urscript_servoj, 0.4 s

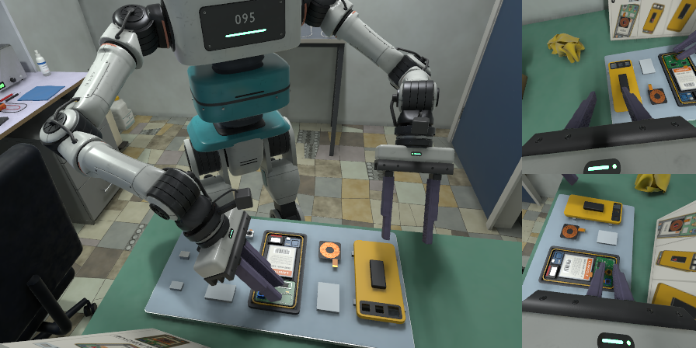R joints 62 36 -65 78 -99 61 -27, 610 -124 46, 28 48 -83, 86 -51 0, 19. L joints 51 35 -49 93 -129 69 12, 627 140 92, 53 -31 -79, -51 -86 0, 62. Torso joints 373. Base. Camera 931 -235 585, -74 24 -62, 34 94 -6
servoj([1.0759, 0.6351, -1.1414, 1.3558, -1.7194, 1.0560, -0.4734]) # right
rq_move(218) # right
servoj([0.8961, 0.6071, -0.8534, 1.6311, -2.2564, 1.1985, 0.2143]) # left
rq_move(132) # left
set_torso([0.373])
set_base([0.000, 0.000, 0.0000])

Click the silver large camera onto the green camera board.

servoj([1.0354, 0.7995, -1.1376, 1.6935, -1.7758, 1.0568, -0.2706]) # right
rq_move(190) # right
set_base([0.000, 0.000, -0.0001])
